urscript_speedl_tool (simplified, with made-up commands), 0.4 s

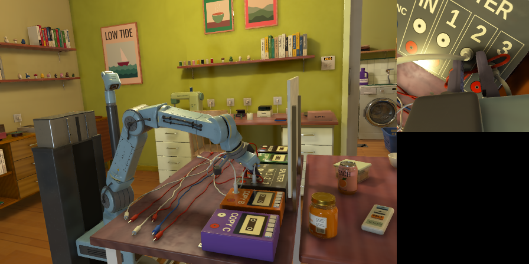R 161 322 930, 53 83 20, 33 1 -94, 18. Base. Camera 392, -1 19 98, 100 7 0

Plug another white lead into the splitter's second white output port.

speedl(in_tool([0.006, -0.005, -0.047, 0.00, 0.01, 0.01]), a=5)
rq_move(171)
set_base([0.000, 0.000, 0.000])
